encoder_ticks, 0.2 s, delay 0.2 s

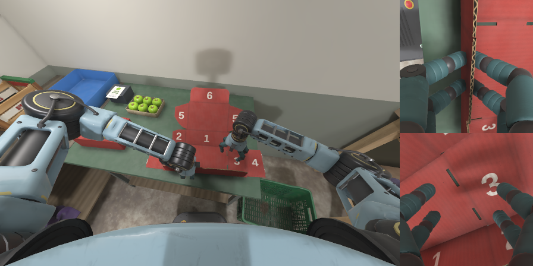R joints 45 42 -66 109 -123 91 3, 415 -154 62, 1 1 -100, -57 -82 -1, 66, tips 19 -41 131, 19 41 131, -19 41 131, -19 -41 131. L joints 87 23 -120 122 -121 68 104, 334 46 60, 19 -2 -98, 98 -7 19, 0, tips 19 8 128, 19 -6 127, -19 -6 128, -19 8 128. Torso joints 767. Base. Head 0 55. Camera 123 -1 637, 57 0 -82, 0 -100 0
2561,2531,1301,3284,653,3086,2084,66,19,-41,131,19,41,131,-19,41,131,-19,-41,131,3042,2315,688,3439,669,2821,3230,0,19,8,128,19,-6,127,-19,-6,128,-19,8,128,767,0,0,2048,2047,2673

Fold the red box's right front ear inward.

2415,2683,1403,3406,603,3022,2481,67,19,-41,131,19,41,131,-19,42,131,-19,-40,131,3032,2309,679,3423,660,2813,3228,0,19,1,125,19,6,122,-19,6,122,-19,-7,121,769,0,0,2048,2046,2673
